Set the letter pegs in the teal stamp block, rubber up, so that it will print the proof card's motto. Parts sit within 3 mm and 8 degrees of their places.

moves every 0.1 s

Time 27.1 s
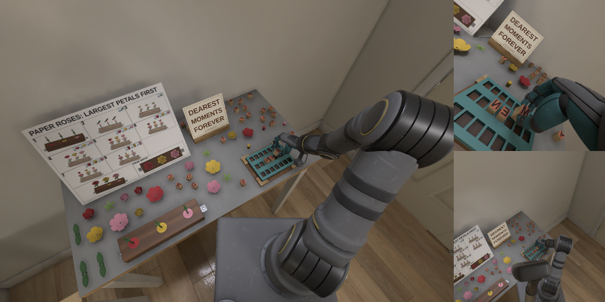C558 R547666356480598505452485586015t512525605i520553605m505553605e560557294 E501557

R500506500499501500500
R501511500
R501514500499501501500
R501512501
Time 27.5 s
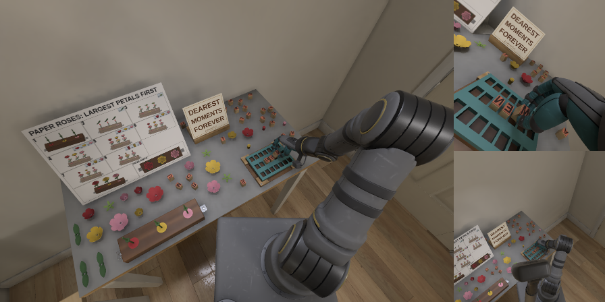C558 R547669356479598504453486587015t512525605i520553605m505553605e561559296 E501557

R500509501
R500505501
R501502500
R503501499500500499500
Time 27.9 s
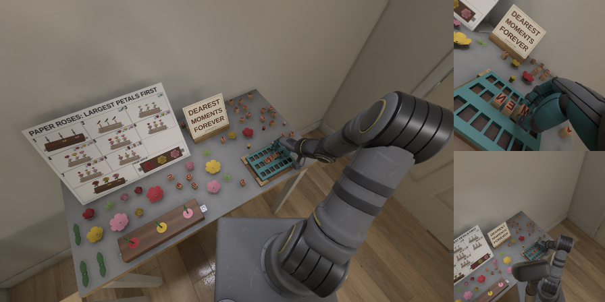C558 R547671356479598504453486587015t512525605i520553605m505553605e562561298 E501557

R502501499499500496500
R500501500498500492500
R497501501497500488500
R496503502496500486500
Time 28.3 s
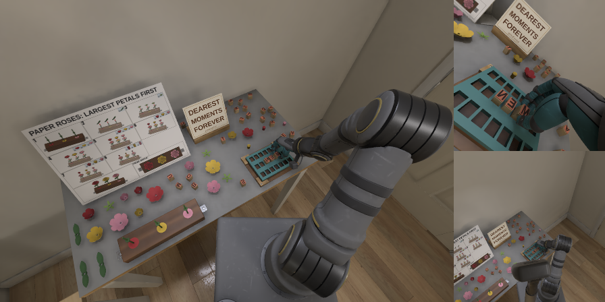C558 R547672356489599502452493587015t512525605i520553605m505553605e560559297 E501557

R496505502496500488500
R496506501497500491500
R498505501499500495500
hold
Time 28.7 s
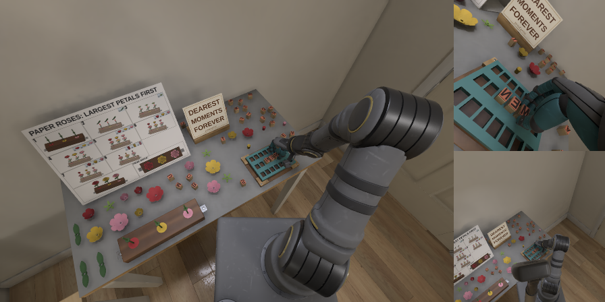C558 R547674357499600499452501587015t512525605i520553605m505553605e557558298 E501557

hold
hold
R500499500t501510497i499495499m500495499
Rt500504499i500498499m500498499
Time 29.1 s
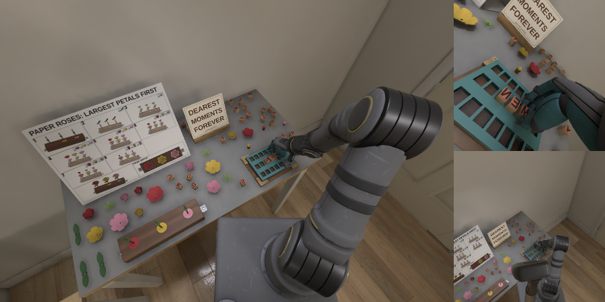C558 R546674357500600499452501588016t512525605i520553605m505553606e557559298 E501557

Rt500499500i500501500m500501500
R500499500t500499500
R500498500t500498500i500502500m500502500
R500496500t500498500i500503500m500502500
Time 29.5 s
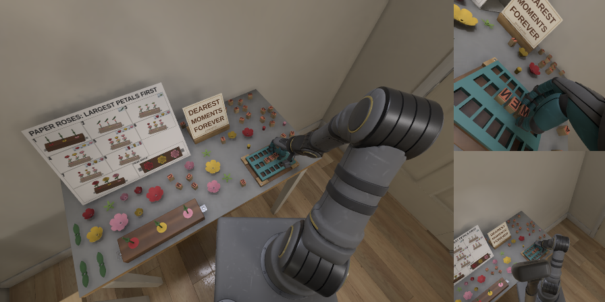C558 R546673356499600499452501587020t512523605i520555605m505555605e557558298 E501557

R500490500t500495500i500505500m500505500
R498485502t501498500i500502500m500502500
R487484507500501500500t501496500i500504500m500504500
R473488513
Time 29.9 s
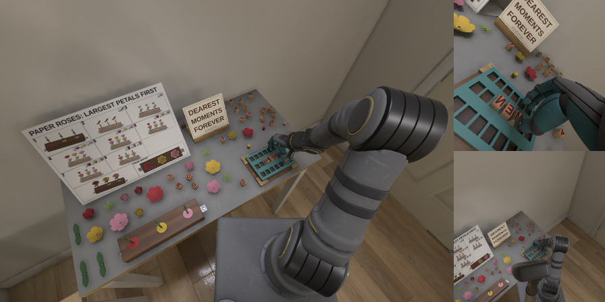C558 R544669358499600499452501588028t512519605i520559605m505559605e554556295 E501557

R457494519500502500500
R448498523500502500500
R443501525499503500500m501501500
R441502526
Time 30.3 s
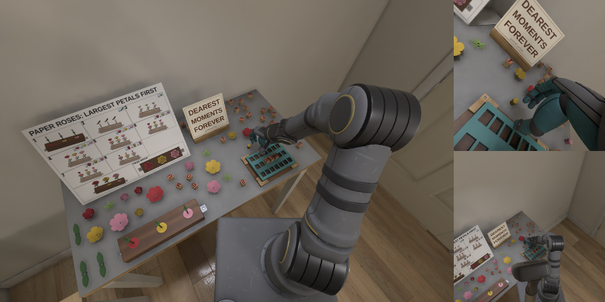C558 R526668366500600498455502589031t513518605i520561605m505561606e549557299 E501557

R441503526500503500500
R442504526
R446506524501503500500
R451508522501503500500
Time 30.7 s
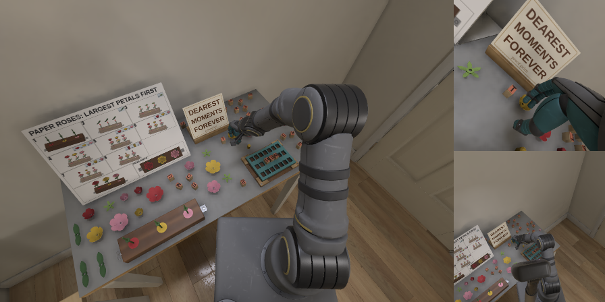C558 R505670375499600498457502590031t513517605i520561605m506562606e538562306 E501557

R461509517502504500500
R471508513
R484505508502502500500
hold
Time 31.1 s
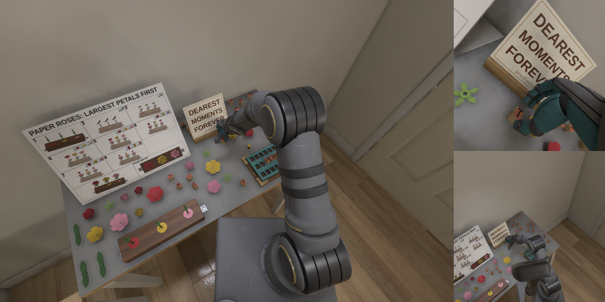C558 R495673379500600499460500592031t513517605i520561605m506562606e526566309 E501557

hold
hold
R501499500
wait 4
R501499499
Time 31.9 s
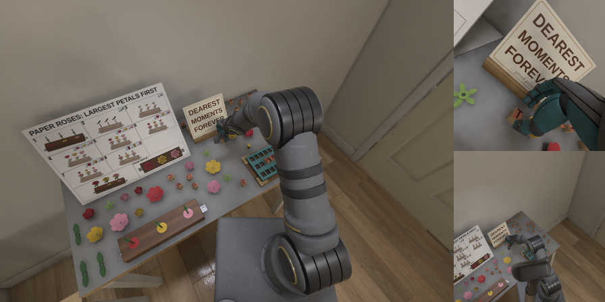C558 R495673379500600500461500592031t513517605i520561605m506562606e524566308 E501557

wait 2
R501500500
hold
R501503501
R500510501
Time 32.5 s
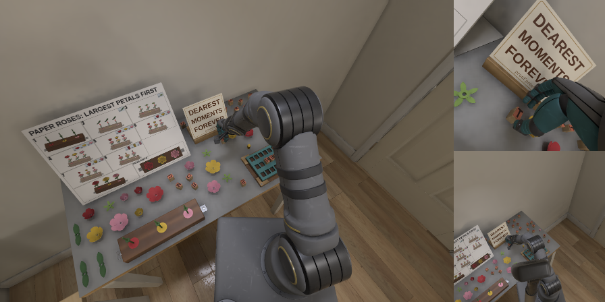C558 R495673379500600500461500592031t513517605i520561605m506562606e524566308 E501557

R500514501t500506500i500495500m500494500
R500513501
R500508501t500506500i500495500m500494500
Rt500505500i500495500m500494500
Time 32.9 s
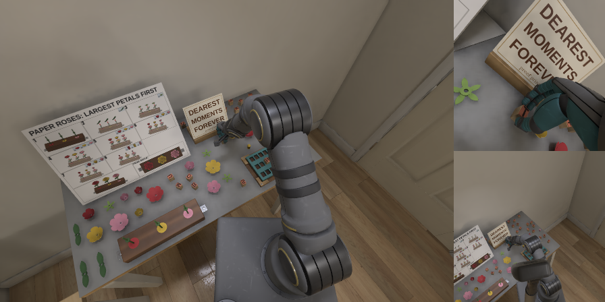C558 R495678379500600500461500592021t513523605i520556605m506556606e521569310 E501557

R501501500t500504500i500495500m500494500
Rt500500499i500495500m500499500
R501495500t500505498i500499499m499498498
R501487500t501511497i499498499m499496498
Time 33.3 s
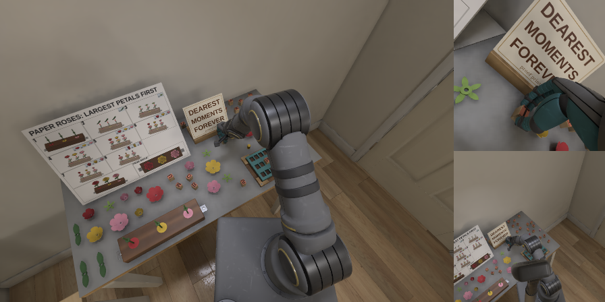C558 R495678379500600500461500592018t513523604i520553606m506553606e521569310 E501557

R505479496501499501500t502516496i499496498m499493497
R512475489502498503500i499494498
R523476479503497506500t501513496i499493498
R534479471503496508500
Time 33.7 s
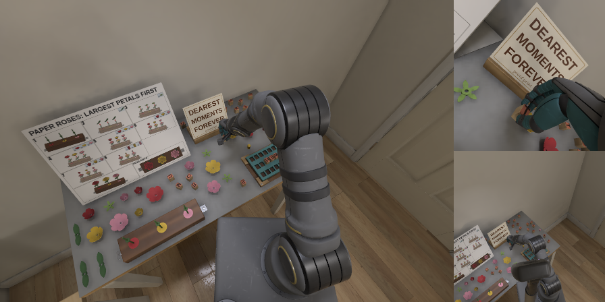C558 R498670376496600502459496591015t513526604i520554605m505553605e526563305 E501557

R542484466502495509500
R545488463501495510500e530482481
R544492463501495509500
R542496465501495508500
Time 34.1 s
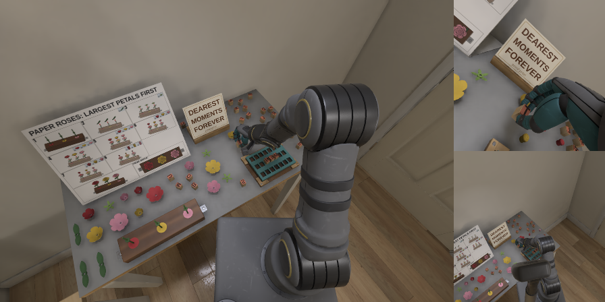C558 R513665364485599505455489588015t513526604i520554605m505553605e536555298 E501557

R537500470501496506500
R529503477
R519504485
hold
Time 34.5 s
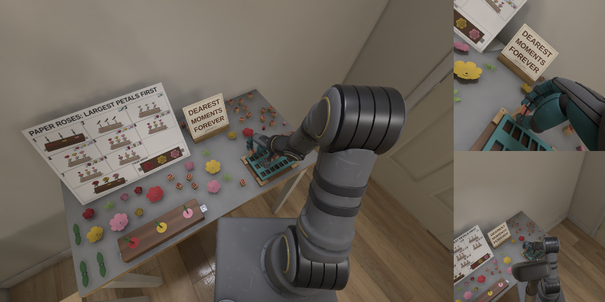C558 R523665355480598506452485587015t513526604i520554605m505553605e542554296 E501557

hold
hold
R501500500
hold
R501503500501499501500
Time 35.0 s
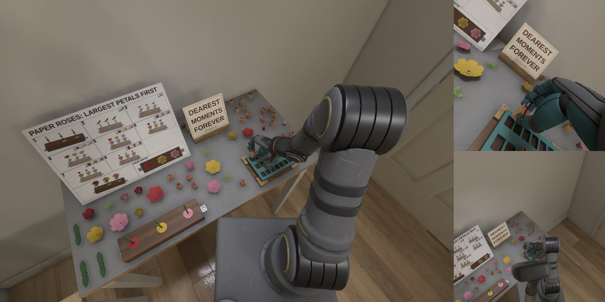C558 R524665354480598505452485587015t513526604i520554605m505553605e542554296 E501557

R501509500502497502500t500512496
R501514500502496502500
R501515500
R500511500
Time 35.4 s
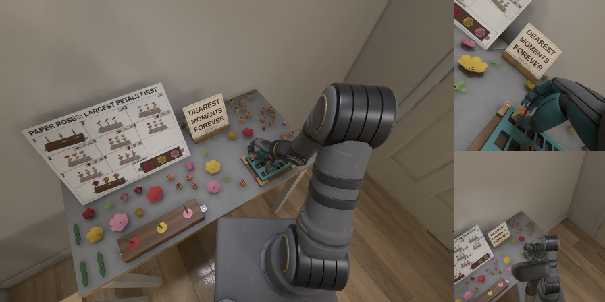C558 R524670354478597506449483584015t512525604i520553605m505553605e543557300 E501557

R500507500
R501503500
R503502499
R503501499500500498500
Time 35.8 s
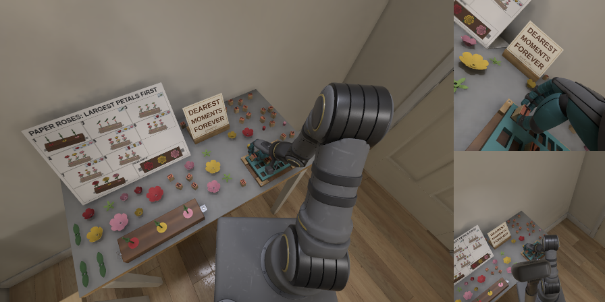C558 R525671354478597507449483584015t512525604i520553605m505553605e543558302 E501557

R501501500499500494500
R498501500498500490500
R497502501496500487500
R496504501496500488500
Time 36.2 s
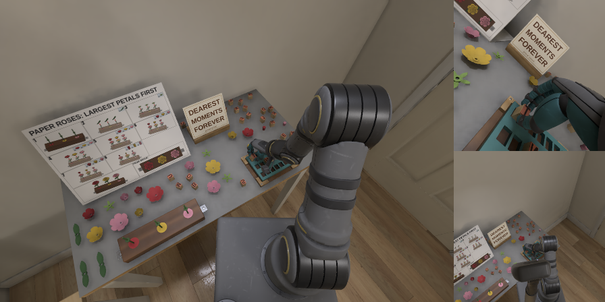C558 R524672354490599504447491585015t513526604i520554605m505553605e541557300 E501557

R497507501497500490500
R498507500498500493500
hold
R500501500
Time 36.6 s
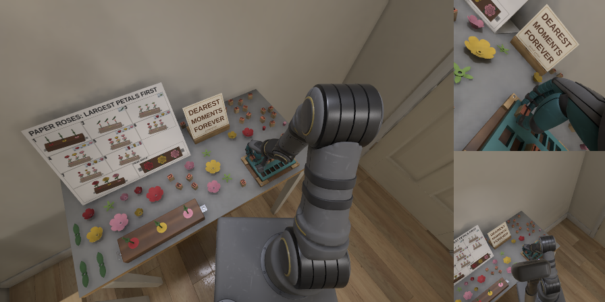C558 R524674354498600501447498585015t513526604i520554605m505553605e538557300 E501557

hold
hold
Rt500506499i499496499m500496499
R501499500t500501500i500500501m500499500
Rt500499500i500501500m500501500
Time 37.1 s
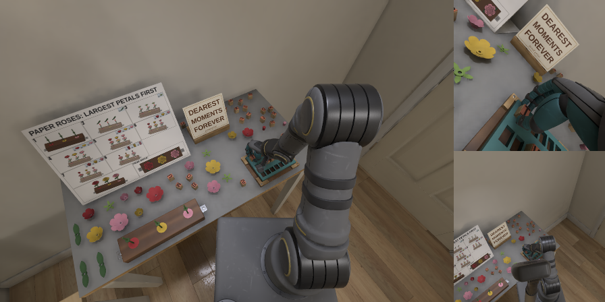C558 R524674354498600501447498585017t512525604i520554606m505554606e538557300 E501557

Rt500499500i500502500m500502500
R501498501t500498499i500502499m500502499
R501496501t500497500i500503500m500503500
R500490501t500497500i500503500m500503500
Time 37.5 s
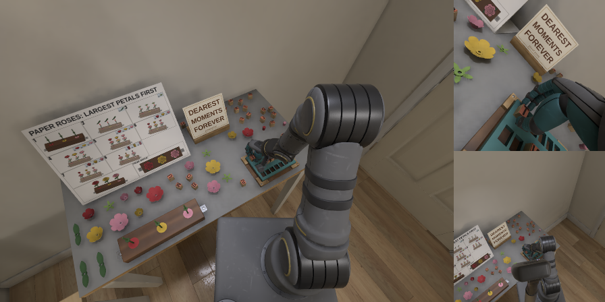C558 R524673354498600501447498585021t512523604i520557605m505557605e538556300 E501557

R501485502m500503500
R504483514501499498500t500496500i500503500m500504500
R508486529503499496500
R512492547504498495500
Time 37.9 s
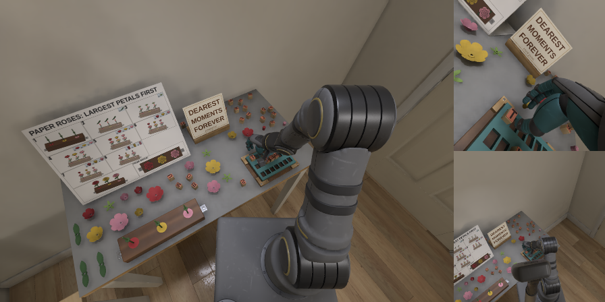C558 R525668359500600503446498584029t512519604i520560606m505561606e539555297 E501557

R515497557504498494500
R517500562503498494500
R517500563503499495500
R517501564503499495500
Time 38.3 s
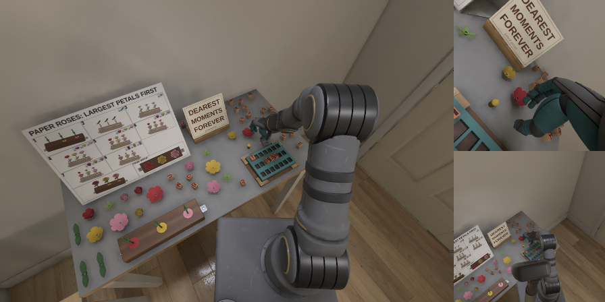C558 R531668379506600506444498583031t512518604i520561606m505562606e541562306 E501557

R516502564503499494500
R516503564503500494500
R515504563503501494500
R515507560503501495500
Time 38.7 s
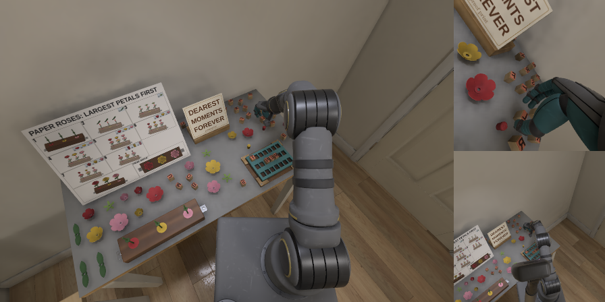C558 R537669402513599509444500583031t512518604i520561606m505562606e536575317 E501557

R514510554503501496500
R512512543
R508511532502500499500
R504507518
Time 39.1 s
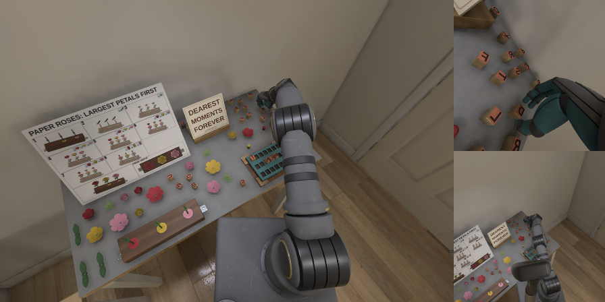C558 R541672418517598510445501583031t512518604i520561606m505562606e536592324 E501557

R502503508
hold
hold
hold
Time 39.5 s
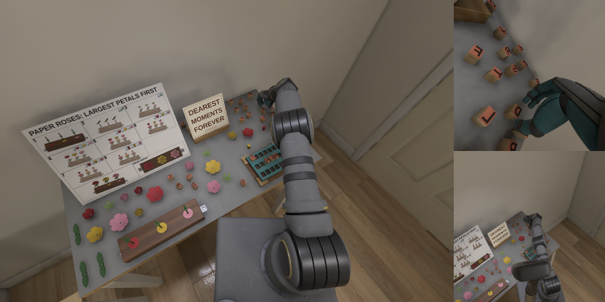C558 R542673421517598511444500583031t512518604i520561606m505562606e536596325 E501557

R499506500
R498513501500499500500t500502501i500497500m500497500
R498515501t500504501i500494500m500494500
R499511501t500505500
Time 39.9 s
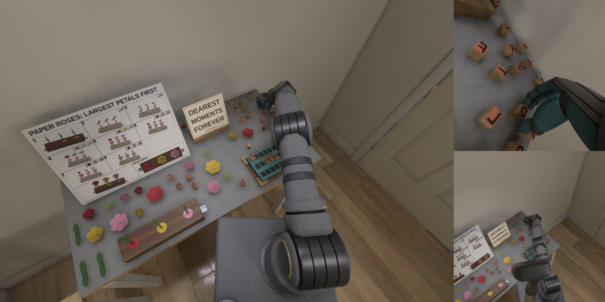C558 R541677421517598511444500583025t512520605i520557606m505558606e536598325 E501557

Rt500506500i500494500m500494500
R500502500t500505500i500494500m500494500
Rt500504500i500494500m500494500
R500499500i500498499m500498499
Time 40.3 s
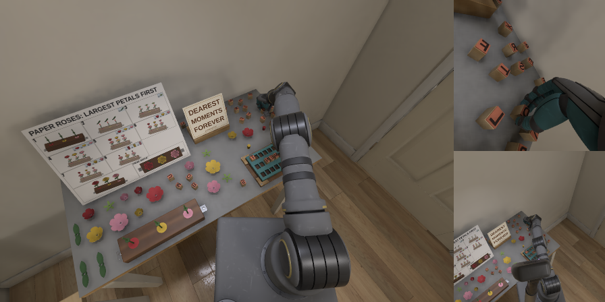C558 R541678421517598512444500583017t512523605i520552606m505553606e537599326 E501557

R501491500t501509497i499497498m500497498
R501482498t502514496i499495498m500495497
R503474489501500501500t502515495i499494498m500494497
R506473476501500503500i499492498m500493497
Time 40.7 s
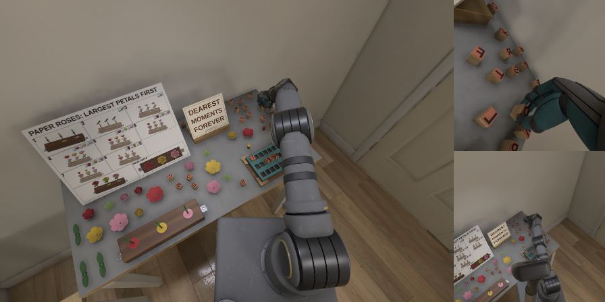C558 R542672419517598512444499583015t513525604i520553605m505553605e536595325 E501557

R509476461501501505500t501512497i499493498m500494498
R511481450501501506500t501513496m500493497
R511487442501502507500t501514496i499492498
R512492439500502507500e527454469
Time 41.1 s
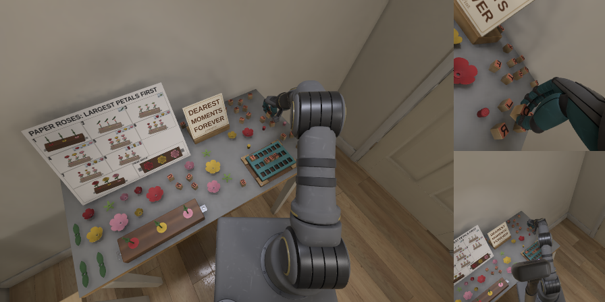C558 R545666402510599514446493584015t512525604i521552605m506553605e541575317 E501557

R512496438500503507500e526462469
R513497438500503507500e521468470
R513499441500503507500
R512499446500502506500
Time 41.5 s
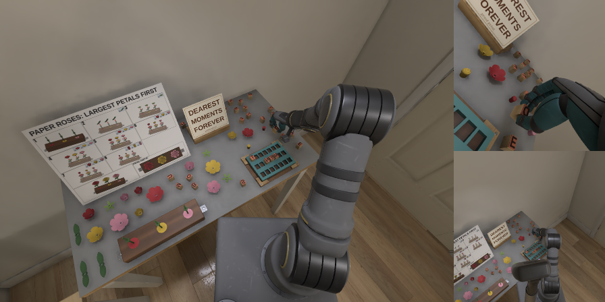C558 R549665380502599515450488586015t512525604i521552606m506553605e548563306 E501557

R510502457501502505500
R508504468501502504500
R505504482
Rt502510497i498495498m499495498
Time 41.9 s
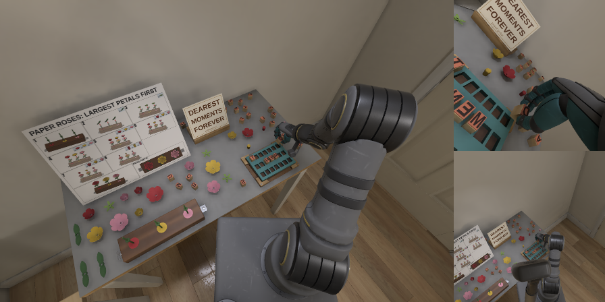C558 R551666370498599517452485586015t512525604i521552606m506553605e551559301 E501557

hold
R501500500
hold
R501501500499500501500
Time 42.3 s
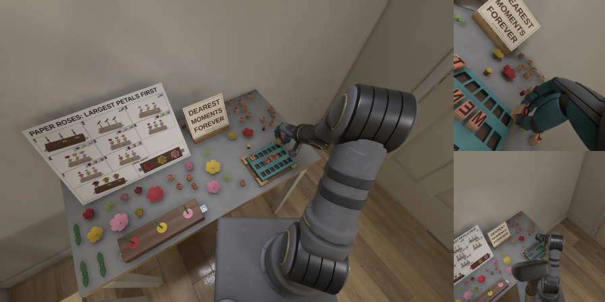C558 R551666370498599516452485586016t513525604i520552605m505553605e551559301 E501557

R501506500498503502500
R502512501497505503500
R501514501
R501513501
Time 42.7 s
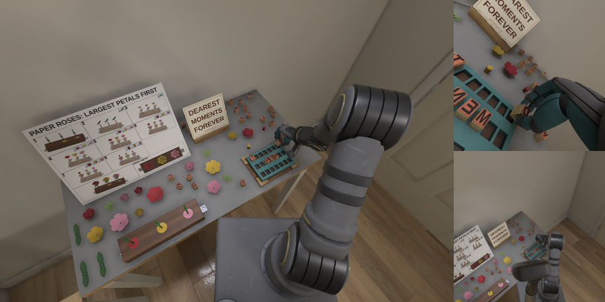C558 R552670370496599514456486589016t513525604i520552605m505553605e552561303 E501557

R500509500
hold
R501502500
R503501499
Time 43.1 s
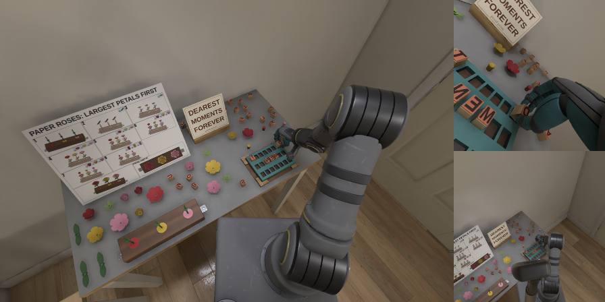C558 R552672370496599514456486589016t513525604i520552605m505553605e552562304 E501557

R502501500499501496500
R500501500498500492500
R497502501497500488500
R497503501496500487500
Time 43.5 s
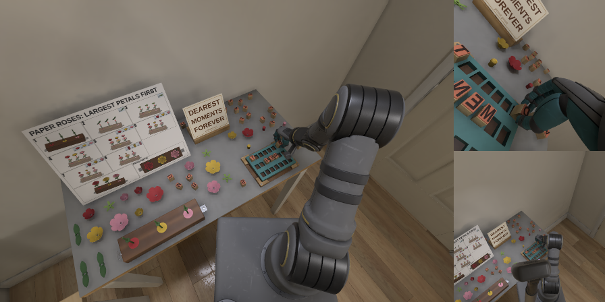C558 R552672370506599511455492589015t513525604i520553605m505553605e550561304 E501557

R496506501497500488500
R497507501498500491500
R498505500499500495500
hold
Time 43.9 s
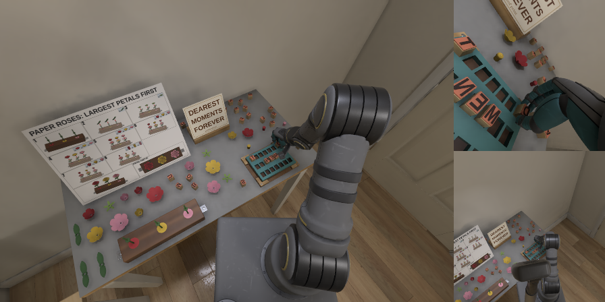C558 R551674370516598509455499589015t513525604i520553605m505553605e546561305 E501557

hold
hold
Rt500505499i500497499m500498499
R500499500t500501500i500499500m500499500
Rt500499500i500501500m500501500
